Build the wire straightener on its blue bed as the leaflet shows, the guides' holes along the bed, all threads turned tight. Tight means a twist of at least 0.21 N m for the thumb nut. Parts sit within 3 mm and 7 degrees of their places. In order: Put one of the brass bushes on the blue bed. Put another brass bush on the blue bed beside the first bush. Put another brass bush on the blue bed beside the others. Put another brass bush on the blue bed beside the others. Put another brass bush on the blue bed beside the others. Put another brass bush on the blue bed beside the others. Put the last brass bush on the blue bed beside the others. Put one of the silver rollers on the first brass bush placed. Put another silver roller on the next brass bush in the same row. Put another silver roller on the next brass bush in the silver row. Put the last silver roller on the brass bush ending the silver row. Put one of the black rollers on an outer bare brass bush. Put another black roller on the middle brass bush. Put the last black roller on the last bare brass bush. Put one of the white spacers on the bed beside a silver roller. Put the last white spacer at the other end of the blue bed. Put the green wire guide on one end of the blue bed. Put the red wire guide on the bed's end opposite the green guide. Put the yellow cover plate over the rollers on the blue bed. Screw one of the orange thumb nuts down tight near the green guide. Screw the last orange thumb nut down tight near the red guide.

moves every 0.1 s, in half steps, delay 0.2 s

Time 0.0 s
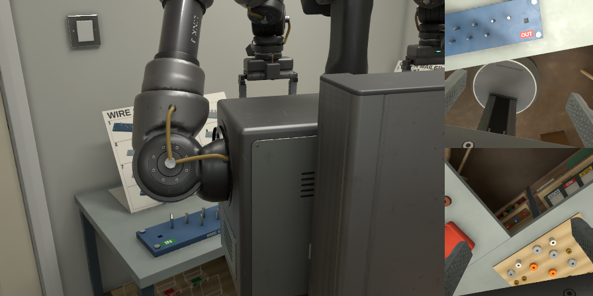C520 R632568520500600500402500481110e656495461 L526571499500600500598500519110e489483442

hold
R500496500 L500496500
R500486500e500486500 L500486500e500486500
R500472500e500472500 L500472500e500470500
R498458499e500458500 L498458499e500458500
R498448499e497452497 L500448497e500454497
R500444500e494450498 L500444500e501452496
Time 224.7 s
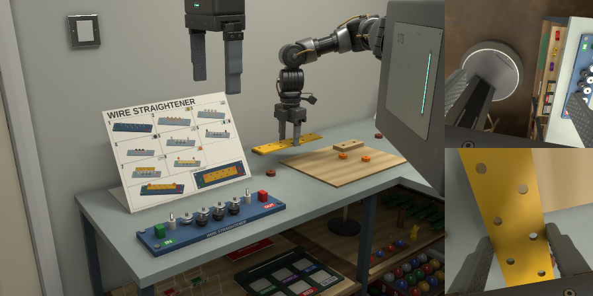C520 R552622583500600501557501418058e607531586 L498536406500600500456500590110e539449355

R440500392
R433500396
R427500404e378488483
R423500409e376486474
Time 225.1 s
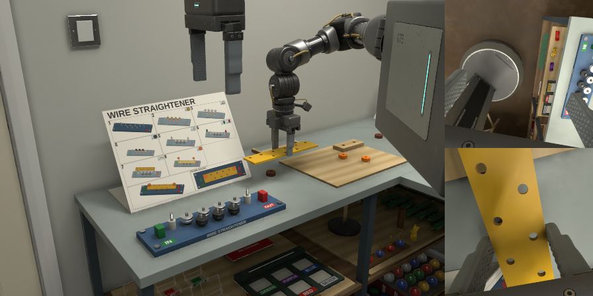C520 R541622561500600501557501418058e588530585 L498536406500600500456500590110e539449355

R416498413e375486462
R413498417
R411496417
R412498418
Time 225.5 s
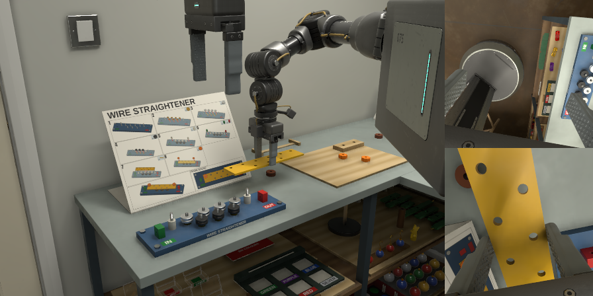C520 R525623543500600500557500418058e562527578 L498536406500600500456500590110e539449355

R411498420
R411498420
R411498420e409494425
R412498421
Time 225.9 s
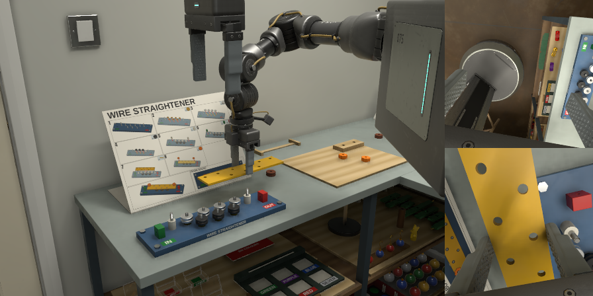C520 R507623527500600500557500418058e540528565 L498536406500600500456500590110e539449355

R420500427
R431504436
R446506452
R463508466
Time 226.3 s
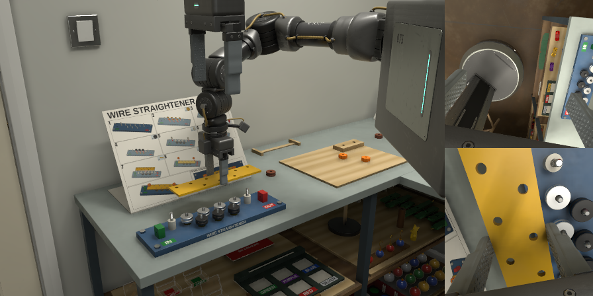C520 R489623511500600500557500418058e525528549 L498536406500600500456500590110e539449355

R483504483
R494500495
hold
hold
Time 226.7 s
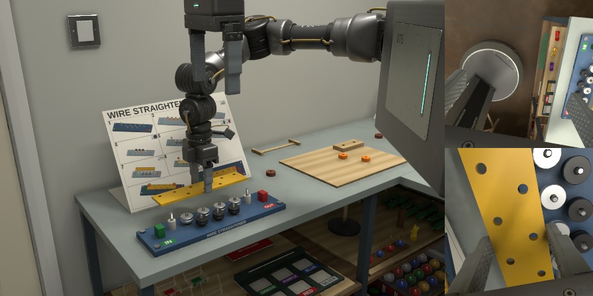C520 R483625505500600500557500418058e521529544 L498536406500600500456500590110e539449355

hold
hold
R512498486
R522498471
R532500456
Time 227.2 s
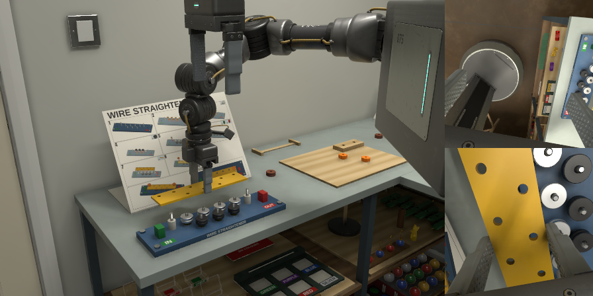C520 R483624505500600500557500418058e521529544 L498536406500600500456500590110e539449355

R535500449
R534500450e487502481
R529502459e487502481
R518508476e493506489
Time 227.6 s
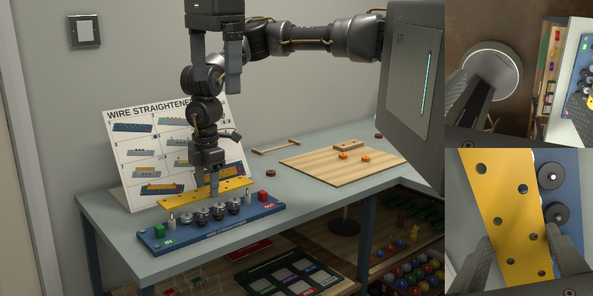C520 R489625496500600500557500418058e519530541 L498536406500600500456500590110e539449355

R509514489e497510495
R501516498e500510497 Le496498502
R499514502e498510496
R499518502e498512496
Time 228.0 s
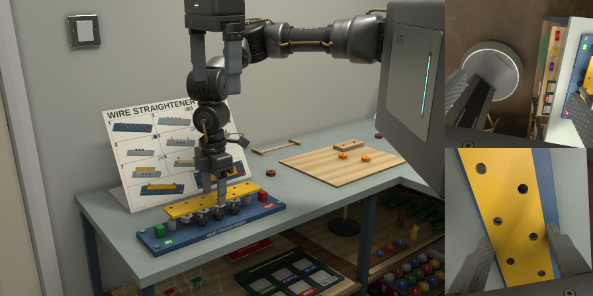C520 R492627492500600500557500418058e518532539 L498536406500600500456500590110e540450355

R502524501e498518496
R501520498e498514496
R500514500
R500508500
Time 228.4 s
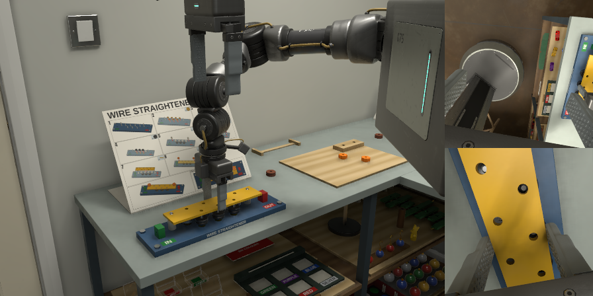C520 R492631492500600500557500418058e518535539 L498536406500600501456500590110e539449355

hold
hold
R500500500500500500510
hold
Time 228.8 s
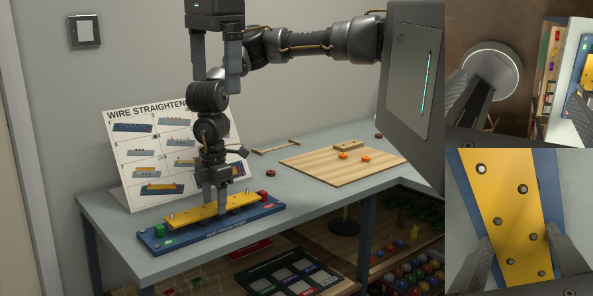C520 R492633492500600500557500418058e518536539 L498536406500600500456500590110e539449355

hold
hold
R503496500
R501484498
R502468501
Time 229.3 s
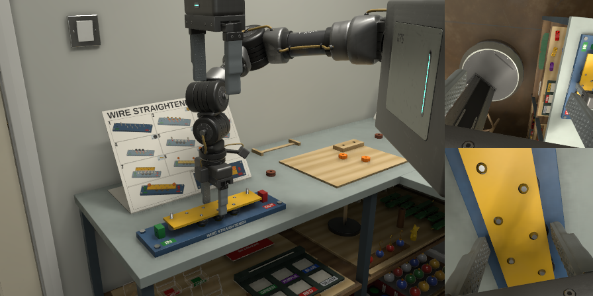C520 R492633492500600500557500418068e518536539 L498536406500600500456500590110e539449355

R506454505500496500500
R514452514500490500477
R536464535500474500500
R559480557500460500500
